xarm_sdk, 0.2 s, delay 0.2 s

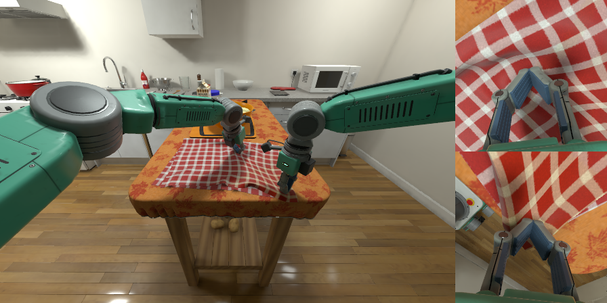R 462 -173 920, 1 0 -100, 61 -79 0, 0. L 691 -48 915, 38 -22 -90, -50 -86 0, 0. Base. Head 0 32. Camera 133 -1 1256, 85 0 -53, 0 -100 0
right.set_servo_cartesian([462.0, -173.1, 920.1, 179.8, -0.5, 37.8])
right.set_gripper_position(0)
left.set_servo_cartesian([691.4, -47.8, 914.6, 180.0, -25.9, -30.3])
left.set_gripper_position(0)
base.move(0.0, 0.0, 0.0)
head.move(0.1, 31.5)

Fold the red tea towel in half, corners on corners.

right.set_servo_cartesian([466.9, -171.5, 949.9, 180.1, 0.1, 28.7])
left.set_servo_cartesian([693.1, -47.5, 910.8, 180.2, -26.0, -30.3])
base.move(0.1, 0.0, 0.0)
head.move(0.2, 31.5)
